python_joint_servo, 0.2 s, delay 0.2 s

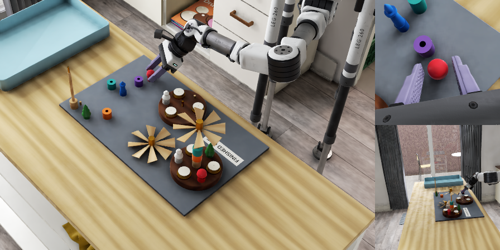R joints -1 97 103 122 134 61 -79, 527 -473 39, 35 -57 -75, -85 -52 0, 44. Torso joints 642. Base. Camera 1879 129 1400, -64 -22 -74, -36 93 3
arm.servo_j([-0.013, 1.691, 1.797, 2.136, 2.332, 1.063, -1.379])
arm.gripper.move(0.044)
torso.move(0.642)
base.move(0.000, 0.000, 0.000)

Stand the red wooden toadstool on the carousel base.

arm.servo_j([-0.012, 1.690, 1.798, 2.135, 2.334, 1.063, -1.379])
arm.gripper.move(0.025)
